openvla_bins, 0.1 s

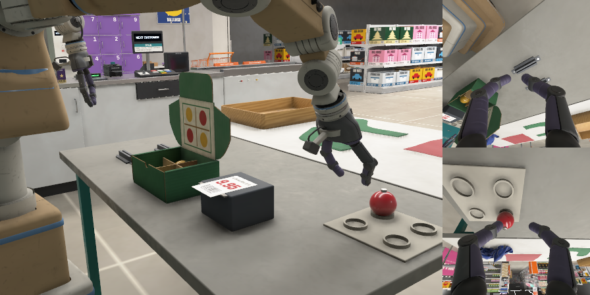R 259 53 811, 38 79 48, -56 -22 80, 46, tips 0 -32 146, 0 30 147. L -398 -142 1252, 20 95 25, -4 -25 97, 18, tips 0 17 146, 0 -17 147. Base. Camera 358, -3 -97 -24

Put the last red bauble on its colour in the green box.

138 130 126 129 123 122 92 128 128 128 128 128 128 128 128 128 128 128 128 36 128 128 128 128 128 128 128 128 128
